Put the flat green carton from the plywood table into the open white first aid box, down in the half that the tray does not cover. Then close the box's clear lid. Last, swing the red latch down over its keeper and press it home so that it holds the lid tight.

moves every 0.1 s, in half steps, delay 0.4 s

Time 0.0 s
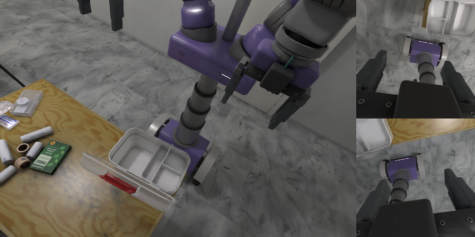C550 R466562372500600500413500550094e495478436 L554566315500600500413500550094e602481366

hold
R500504500 L500504500
R500512500e500512500 L500514500e500512500
R500526500e500528500 L500526500e500528500
R500538500e500540500 L500538500e500540500
R500548500e499544498 L500546500e499544498
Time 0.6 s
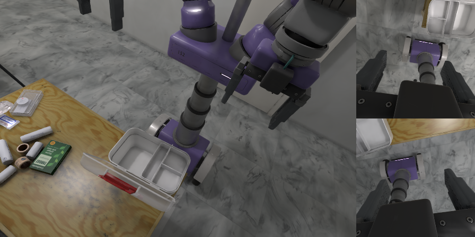C550 R466562372500600500413500550094e495478436 L554566315500600500413500550094e602481366

R500554500e498544496 L500554500e499544498
R500548500e499542498 L500550500e499542498
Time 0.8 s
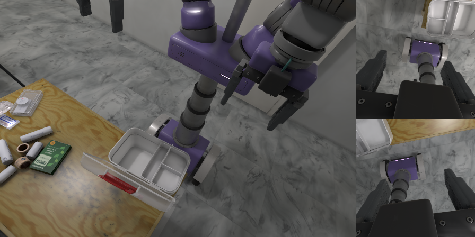C550 R466565372500600500413500550094e495481436 L554569315500600500413500550094e602484366

R500542500e500540500 L500542500e500540500
R500540500e500540500 L500540500e500540500
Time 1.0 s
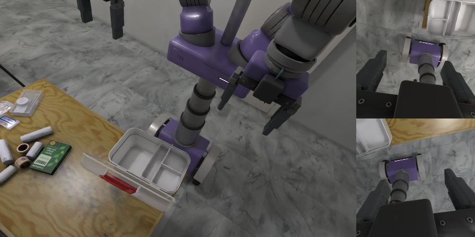C550 R466568372500600500413500550094e495483436 L554572315500600500413500550094e602486366

R500538500e500540500 L500538500e501540502
R500540500e500540500 L500538500e500540500
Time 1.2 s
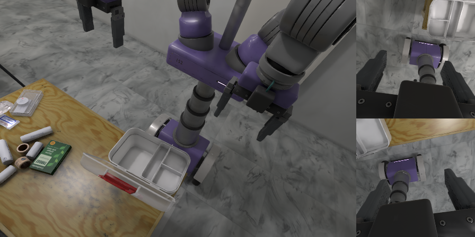C550 R466574372500600500413500550094e495488436 L554578315500600500413500550094e602491366

R500540500e500540500 L500540500e500540500
R500538500e501540502 L500538500e500540500
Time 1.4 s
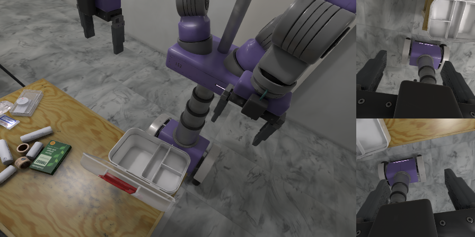C550 R466580372500600500413500550094e495494436 L554584315500600500413500550094e602498366

R500540500e500542500 L500540500e500542500
R500542500e500542500 L500542500e500542500
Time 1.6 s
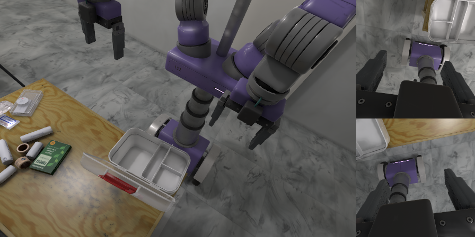C550 R466584372500600500413500550094e495499436 L554588315500600500413500550094e602502366

R500542500e500542500 L500542500e500542500
R500540500e500542500 L500540500e500542500
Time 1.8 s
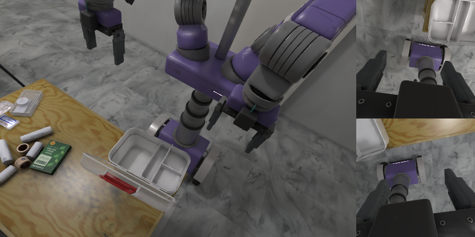C550 R466587372500600500413500550094e495501436 L554591315500600500413500550094e602504366

R500538500e501542502 L500538500e501542502
R500532500e502542504 L500532500e502540504
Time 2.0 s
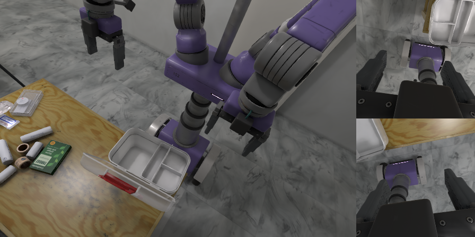C550 R466591372500600500413500550094e495505436 L554595315500600500413500550094e602508366

R500520500e502530504 L500520500e502530504
hold
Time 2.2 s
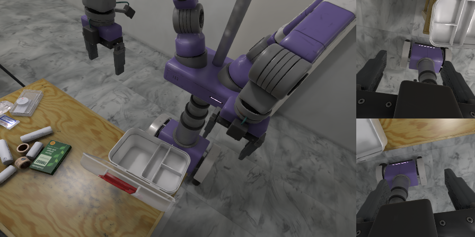C550 R466596372500600500413500550094e495510436 L554600315500600500413500550094e602513366

hold
hold
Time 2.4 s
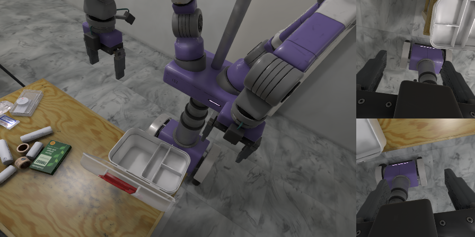C550 R466600372500600500413500550094e495514436 L554604315500600500413500550094e602517366

hold
hold
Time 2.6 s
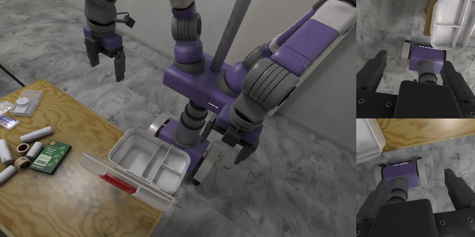C550 R466601372500600500413500550094e495518437 L554605315500600500413500550094e602521367

R489516492498498501500
R476534481495494503500
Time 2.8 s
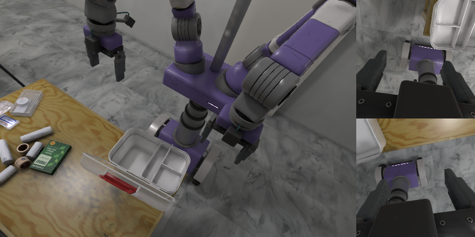C550 R466601372500600500413500550094e495518437 L554605315500600500413500550094e602521367

R459556470490492503500
R449570460488490504497
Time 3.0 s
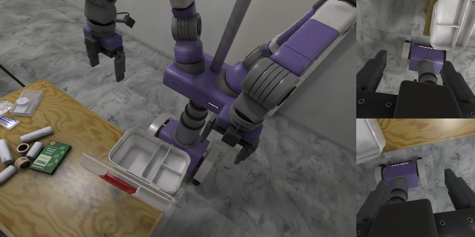C550 R466602372500600500413500550094e495518436 L554606315500600500413500550094e602521366

R442580456487488505500
R440582453487486505496
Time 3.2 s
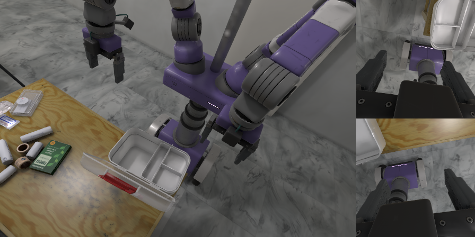C550 R465604371499600499413500549094e495518436 L554605315500600500413500550094e602521366

R439584454485486506500
R438584452485486506500
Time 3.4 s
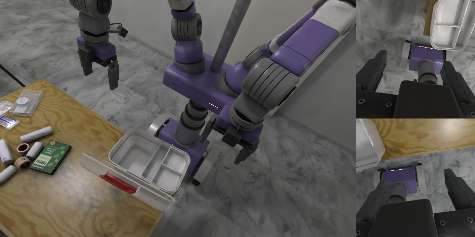C550 R458612366498600494411501545094e491522430 L554606315500600500413500550094e602521366

R439582454485486506500
R440582453485486506497
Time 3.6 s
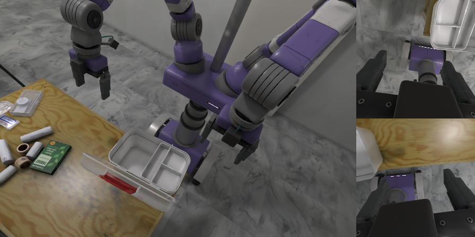C550 R454619363497600491409501542090e489524427 L554606315500600500413500550094e602521366

R439582451485488506500
R439582451485488506500
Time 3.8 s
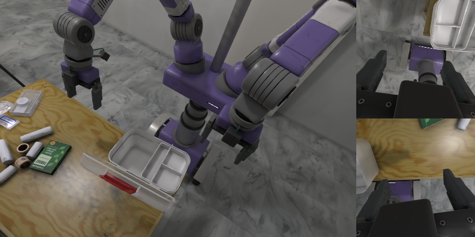C550 R447628358496599486407502537090e484530422 L554606315500600500413500550094e602521366

R441580454485488506500
R446572459488488507500
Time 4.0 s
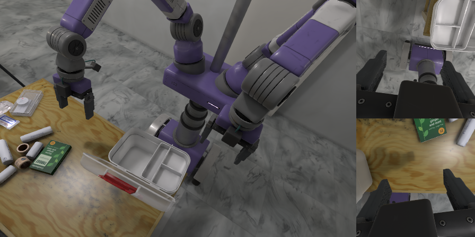C550 R439639351495598479405502531087e477541416 L554606315500600500413500550094e602521366

R461554469491490505500
R474536478493494504500
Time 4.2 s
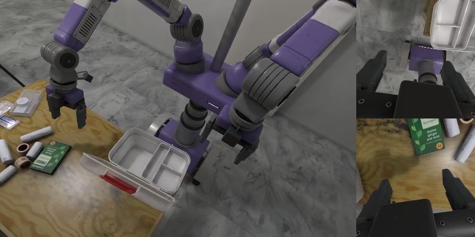C550 R433648346494596474404502527087e472550413 L554606315500600500413500550094e602521366

R486518487
hold
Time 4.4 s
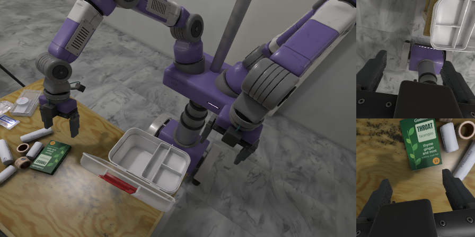C550 R427656342494595470402501522087e468559411 L554606315500600500413500550094e602521366

hold
R500498500
